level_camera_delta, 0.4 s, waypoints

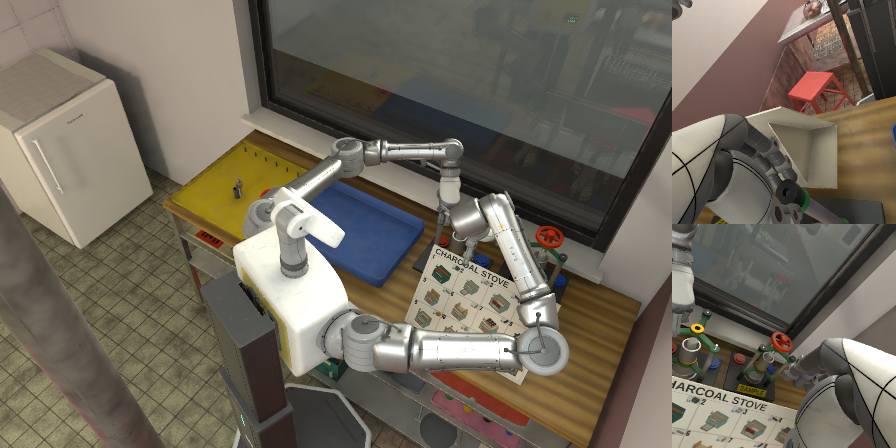R 382 1152 956, 0 100 0, 81 0 58, 104, tips 9 -10 133, 25 112 135, 6 113 135, -11 113 131. L 352 1369 1281, 1 100 0, 1 0 100, 20, tips 16 -33 134, 26 -69 136, 7 -69 135, -11 -46 60. Base. Camera 2407, -1 74 67, 100 1 0

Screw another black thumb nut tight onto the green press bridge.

R501500499500500500500t500500500m500500500r500500500 L501499498501537501503t500501500i500499500m500499500r500501500 B500500500
